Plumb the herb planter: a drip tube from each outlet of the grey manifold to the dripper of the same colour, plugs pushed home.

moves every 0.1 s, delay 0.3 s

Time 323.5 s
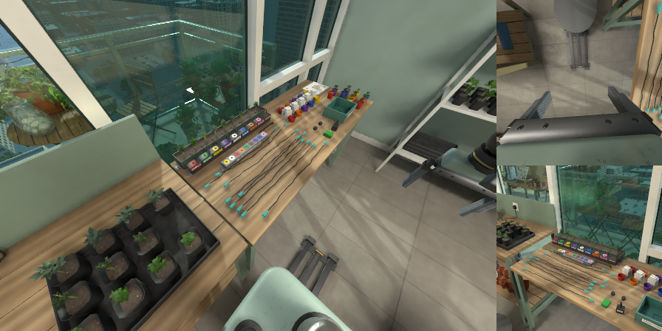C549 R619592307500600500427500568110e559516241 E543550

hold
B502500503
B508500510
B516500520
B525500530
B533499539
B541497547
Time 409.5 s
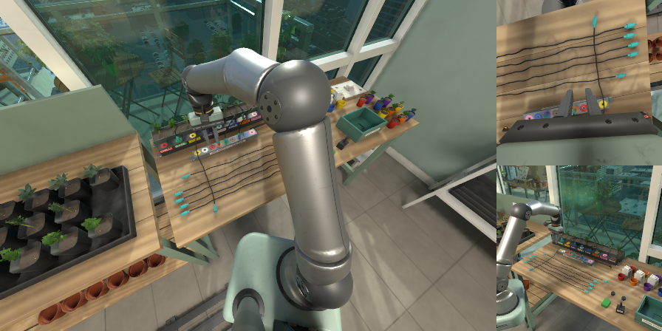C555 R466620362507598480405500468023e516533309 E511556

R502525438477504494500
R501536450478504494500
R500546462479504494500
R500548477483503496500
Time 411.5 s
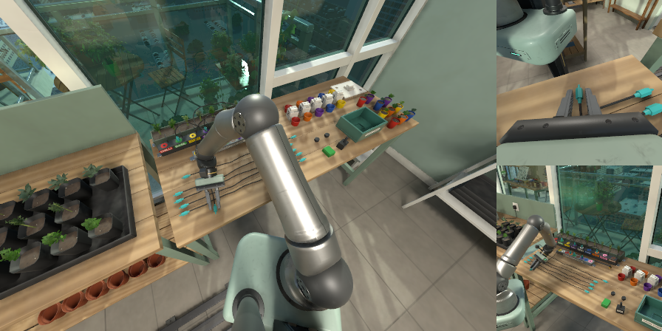C555 R466661314516557420402500480023e504557328 E511556

hold
hold
hold
hold
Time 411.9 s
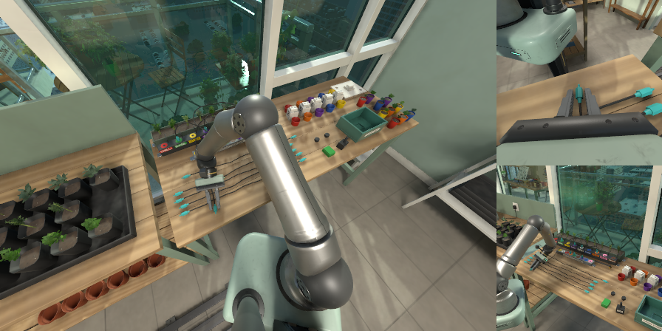C555 R467661314516557420402500480014e504558328 E511556

hold
R500494500
R500486500502500500500
R497472501506499501500
R493459503510497503500
R487452507516496504500
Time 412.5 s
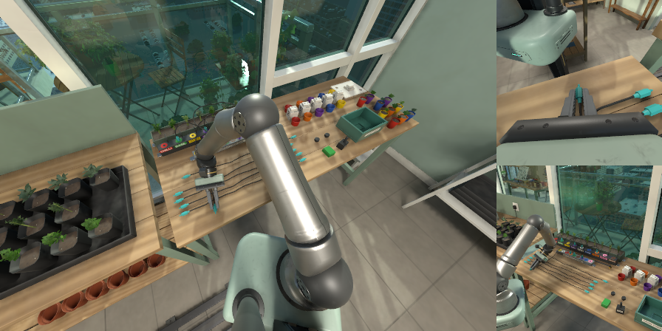C555 R467659314516558420402500480013e505557327 E511556

R479452513521496505500
R468457520523495506500
R460464526524495507500
R453472530525495508500
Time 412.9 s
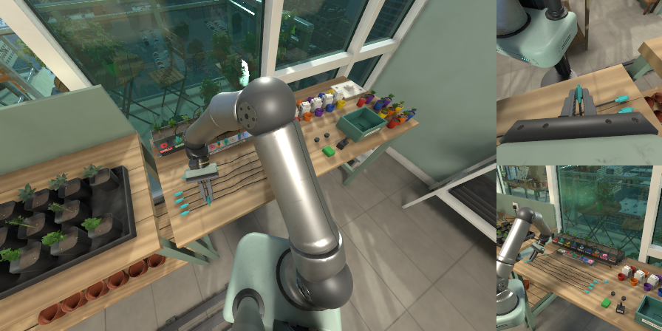C555 R462641316516573434403500476013e508542316 E511556

R449478532526494509500
R446481534527494510500
R445482535528494511500
R444483535528494512500
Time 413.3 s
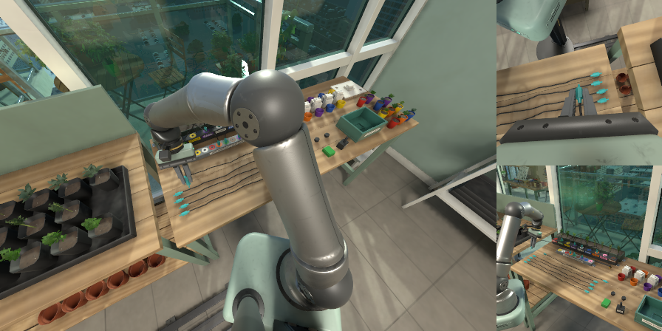C555 R444626328511594467405500468013e506533303 E511556

R444483536528494513500
R444484536528495514500
R444485536527496514500
R444485537524498512500
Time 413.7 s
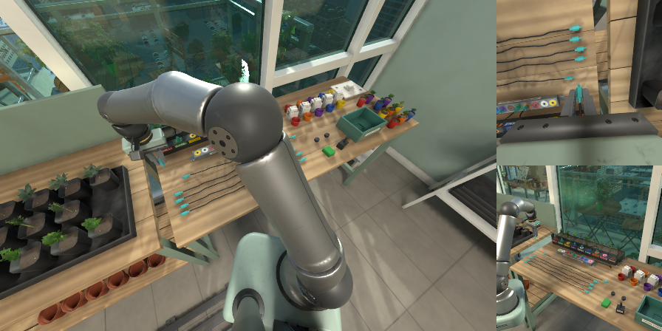C555 R419617344496600508409500459013e499534297 E511556

R447486538519499509500
R457490540512499506500
R471495541506500503500
R499502538
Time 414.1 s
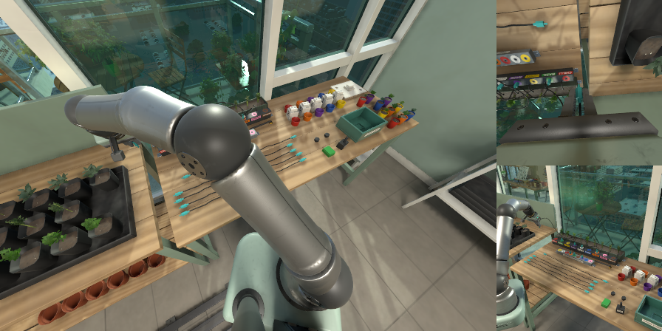C555 R395609360478587544411500455013e489539294 E511556

R526509531
R546511522
R556516514
R560517509
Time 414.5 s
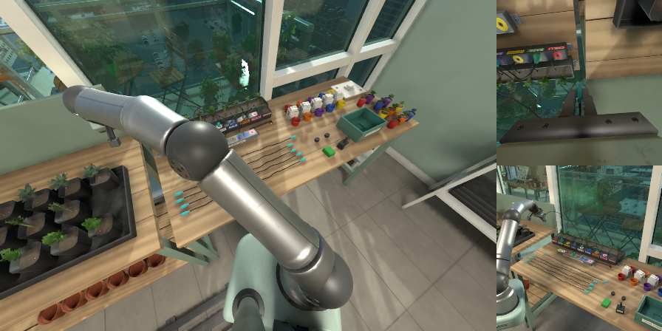C555 R388608377475582551411500455013e480551300 E511556

R561516508
R560518508
R558521508
R553527507
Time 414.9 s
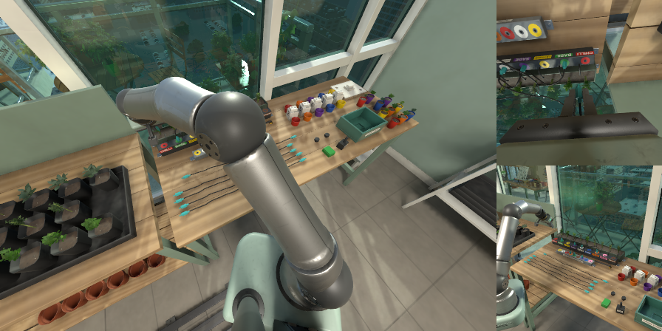C555 R413614382474582551411500455013e494539300 E511556

R547534506
R536542505
R526547503
R514543502
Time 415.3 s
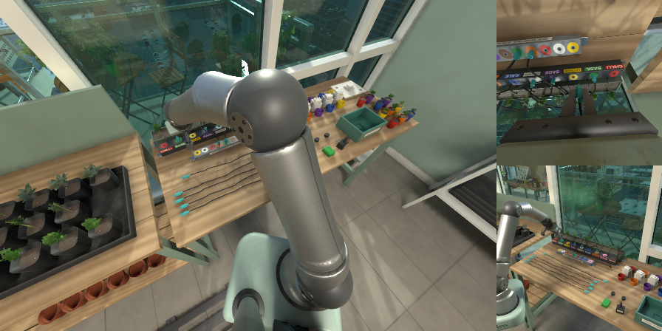C555 R437625386474582551411500455013e506531299 E511556

R506534501
R501522500
R500511500
R500504500
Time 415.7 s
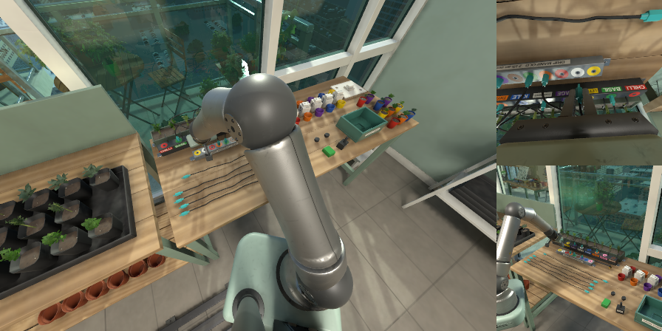C555 R447644387474582550411500455013e504534303 E511556

hold
hold
hold
R500502500
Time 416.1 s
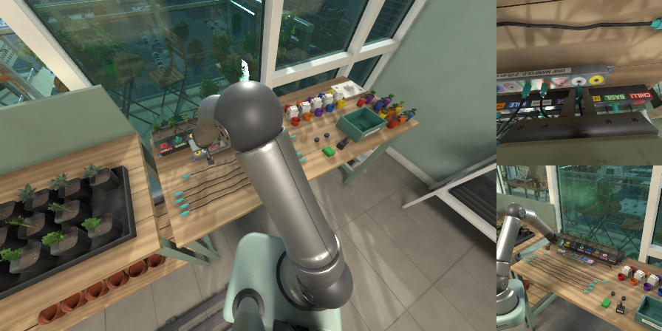C555 R448649387475582550411500455013e500537304 E511556

R500505499
R500507499
R500508500
R501511500499500500500
R501514498497500499500
